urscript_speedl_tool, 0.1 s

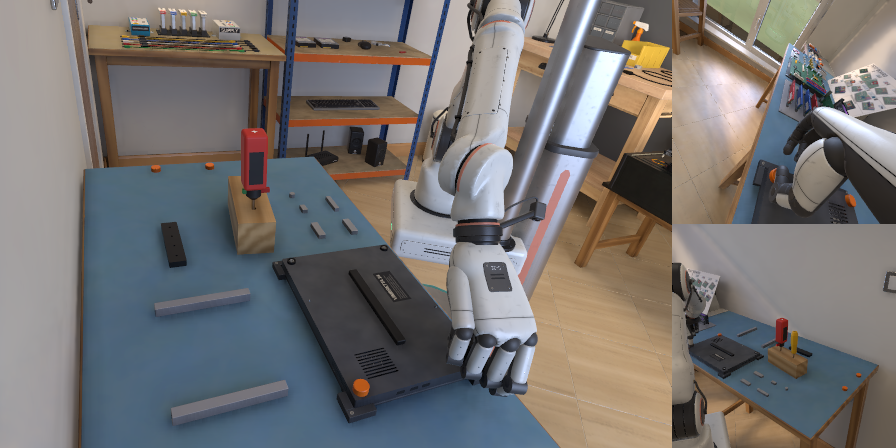R 278 516 475, 0 100 0, 19 0 -98, 12, tips 25 44 151, 25 91 157, 9 61 105, -14 57 94, -30 55 85. Base. Camera 1345, 7 52 85, 99 -13 0

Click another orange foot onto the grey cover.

speedl(in_tool([0.000, 0.000, 0.000, 0.00, 0.00, 0.00]), a=5)
rq_move(227)
set_thumb([0.000, 0.000, 0.000])
set_index([0.000, 0.000, 0.000])
set_middle([0.000, 0.000, 0.000])
set_ring([0.000, 0.000, 0.000])
set_little([0.000, 0.000, 0.000])
set_base([0.000, 0.000, 0.00])
